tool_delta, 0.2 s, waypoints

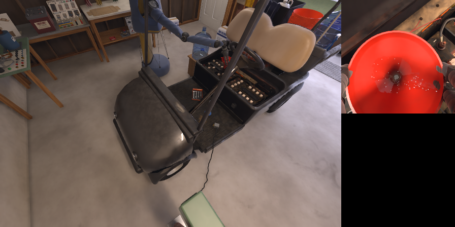R 795 1176 1771, 47 88 -5, -21 6 -98, 143, tips 0 -90 176, 15 76 178, -15 74 179. Base. Camera 1822, 0 81 59, 100 0 0

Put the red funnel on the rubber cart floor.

R501492499493501496485t500514505i500486502m500489502 B500500500
